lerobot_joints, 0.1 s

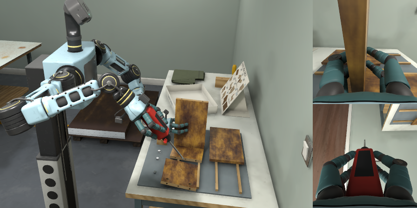R joints 92 106 -71 126 81 -64 -61, 462 -441 509, 74 -6 -67, 9 100 0, 35, tips 19 -26 129, 19 25 130, -19 25 130, -19 -25 130. L joints 45 36 -104 80 -61 -68 -132, 569 173 166, 100 -8 1, -8 -100 2, 9, tips 19 8 129, 19 -17 131, -19 -17 131, -19 7 129. Torso joints 865. Base. Camera 519 -1341 1044, -7 89 -44, 100 8 1
{"right_j1.pos": 92.3, "right_j2.pos": 106.4, "right_j3.pos": -70.7, "right_j4.pos": 126.5, "right_j5.pos": 80.8, "right_j6.pos": -64.4, "right_j7.pos": -61.4, "right_grip.pos": 31, "right_thumb_x.pos": 19.2, "right_thumb_y.pos": -26.3, "right_thumb_z.pos": 129.0, "right_index_x.pos": 18.6, "right_index_y.pos": 24.7, "right_index_z.pos": 129.6, "right_middle_x.pos": -18.6, "right_middle_y.pos": 25.1, "right_middle_z.pos": 130.0, "right_ring_x.pos": -18.6, "right_ring_y.pos": -24.7, "right_ring_z.pos": 129.7, "left_j1.pos": 45.0, "left_j2.pos": 35.9, "left_j3.pos": -104.2, "left_j4.pos": 79.7, "left_j5.pos": -60.6, "left_j6.pos": -68.3, "left_j7.pos": -132.1, "left_grip.pos": 8, "left_thumb_x.pos": 18.8, "left_thumb_y.pos": 8.2, "left_thumb_z.pos": 129.1, "left_index_x.pos": 18.6, "left_index_y.pos": -16.5, "left_index_z.pos": 130.6, "left_middle_x.pos": -18.6, "left_middle_y.pos": -17.2, "left_middle_z.pos": 131.0, "left_ring_x.pos": -18.6, "left_ring_y.pos": 7.4, "left_ring_z.pos": 129.3, "t1.pos": 865.3, "forward.pos": 0.0, "left.pos": 0.0, "turn_left.pos": 0.0}

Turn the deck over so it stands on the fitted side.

{"right_j1.pos": 92.3, "right_j2.pos": 106.3, "right_j3.pos": -70.5, "right_j4.pos": 126.6, "right_j5.pos": 80.8, "right_j6.pos": -64.8, "right_j7.pos": -61.2, "right_grip.pos": 18, "right_thumb_x.pos": 18.9, "right_thumb_y.pos": 3.8, "right_thumb_z.pos": 115.6, "right_index_x.pos": 18.6, "right_index_y.pos": -20.3, "right_index_z.pos": 100.6, "right_middle_x.pos": -18.6, "right_middle_y.pos": -19.7, "right_middle_z.pos": 102.0, "right_ring_x.pos": -18.6, "right_ring_y.pos": 20.3, "right_ring_z.pos": 101.7, "left_j1.pos": 44.3, "left_j2.pos": 40.1, "left_j3.pos": -104.1, "left_j4.pos": 81.3, "left_j5.pos": -61.6, "left_j6.pos": -69.2, "left_j7.pos": -129.8, "left_grip.pos": 0, "left_thumb_x.pos": 18.4, "left_thumb_y.pos": -21.2, "left_thumb_z.pos": 109.9, "left_index_x.pos": 18.6, "left_index_y.pos": 31.5, "left_index_z.pos": 86.6, "left_middle_x.pos": -18.6, "left_middle_y.pos": 31.4, "left_middle_z.pos": 88.2, "left_ring_x.pos": -18.6, "left_ring_y.pos": -32.7, "left_ring_z.pos": 94.3, "t1.pos": 865.5, "forward.pos": 0.3, "left.pos": -10.5, "turn_left.pos": -1.3}
